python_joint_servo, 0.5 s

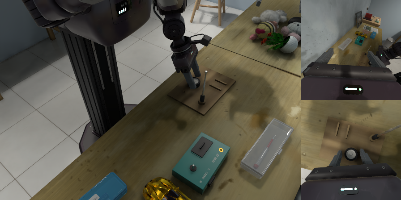R joints 114 -9 -118 119 -60 -15 21, 342 67 34, 38 10 -92, 26 -97 0, 57. L joints 48 85 -39 105 -46 47 -114, 502 251 270, 28 -88 -39, -94 -33 7, 110. Torso joints 622. Base. Camera 633 -543 619, -44 54 -72, 80 59 -5
right.servo_j([1.991, -0.165, -2.051, 2.079, -1.044, -0.263, 0.360])
right.gripper.move(0.057)
left.servo_j([0.842, 1.478, -0.678, 1.836, -0.802, 0.819, -1.993])
left.gripper.move(0.110)
torso.move(0.622)
base.move(0.000, 0.000, 0.000)

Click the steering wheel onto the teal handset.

right.servo_j([1.990, -0.164, -2.052, 2.078, -1.044, -0.261, 0.357])
right.gripper.move(0.017)
